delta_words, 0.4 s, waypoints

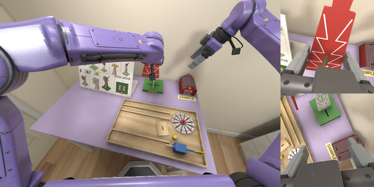R 274 249 451, -39 90 19, 44 0 90, 94. L 65 263 466, 14 65 75, 98 1 -19, 77. Base. Camera 515, 0 74 67, 100 0 0

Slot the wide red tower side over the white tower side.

R right 0 L right 34 up 40 away 59 tipaway 18 tipright 4 close 10 B500500500
